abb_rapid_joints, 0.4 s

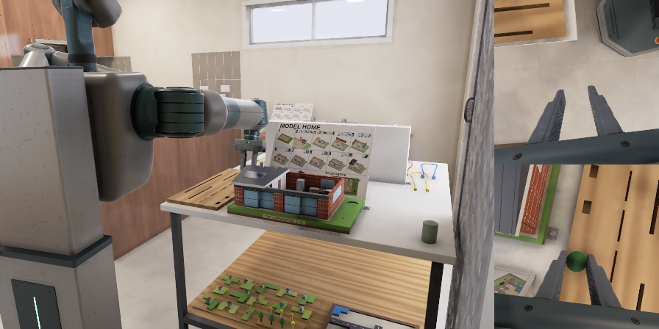R joints 84 11 -98 33 -78 96 28, 741 -191 32, -31 4 -95, 11 99 0, 32. L joints 117 38 -115 123 -77 72 -18, 499 170 178, 0 0 -100, -99 11 0, 39. Torso joints 686. Base. Camera -701 -643 478, 92 29 -25, 29 -96 -2
T_ROB_R: MoveAbsJ [83.8,11.2,-97.6,32.5,-77.5,95.8,27.5], vmax, fine, tool0;
T_ROB_R: g_MoveTo 31.9;
T_ROB_L: MoveAbsJ [116.5,37.8,-115.3,122.6,-76.6,72.4,-18.1], vmax, fine, tool0;
T_ROB_L: g_MoveTo 38.5;
Set_torso [686.3];
Set_base [0.0,0.0,0.0];

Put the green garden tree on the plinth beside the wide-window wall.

T_ROB_R: MoveAbsJ [86.3,12.5,-97.1,35.7,-76.9,98.0,29.6], vmax, fine, tool0;
T_ROB_R: g_MoveTo 21.9;
